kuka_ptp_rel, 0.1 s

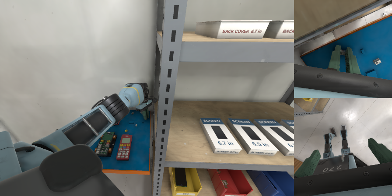R joints 121 31 -52 129 -52 115 -70, 264 -141 357, 0 0 -100, 0 -100 0, 110. L joints 93 26 -41 12 -122 87 72, 627 448 17, -1 -21 -98, -100 0 1, 13. Torso joints 459. Base. Head 39 32. Camera 151 56 548, 66 54 -52, 63 -78 0

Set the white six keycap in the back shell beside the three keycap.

L: PTP_REL {A1 -1.33, A2 1.38, A3 1.74, A4 4.64, A5 -1.00, A6 2.13, A7 1.82}
L: GRIP(9.9)
